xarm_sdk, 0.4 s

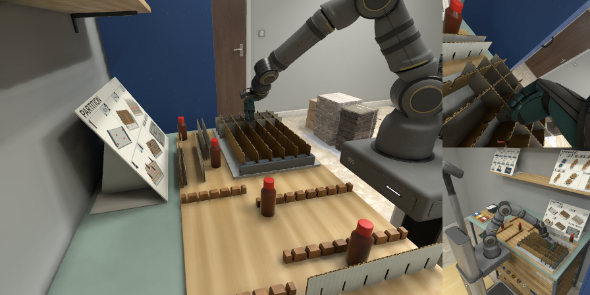R 401 -335 86, -1 0 -100, 8 -100 0, 6, tips 13 30 104, 18 49 105, 3 48 104. Base. Camera 662 514 402, -15 -89 -44, -98 19 -5
arm.set_servo_cartesian([401.1, -334.8, 85.8, 179.9, 0.8, 4.4])
arm.set_gripper_position(59)
arm.move_thumb(12.8, 30.2, 104.4)
arm.move_index(17.9, 48.8, 104.9)
arm.move_middle(2.8, 47.9, 104.4)
base.move(0.0, 0.0, 0.0)

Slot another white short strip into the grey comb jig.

arm.set_servo_cartesian([402.4, -274.5, 131.0, 180.0, 0.7, 4.4])
arm.set_gripper_position(116)
arm.move_thumb(12.9, 27.6, 104.3)
arm.move_index(17.9, 50.7, 105.0)
arm.move_middle(3.0, 51.1, 105.5)
base.move(0.1, 0.1, 0.0)
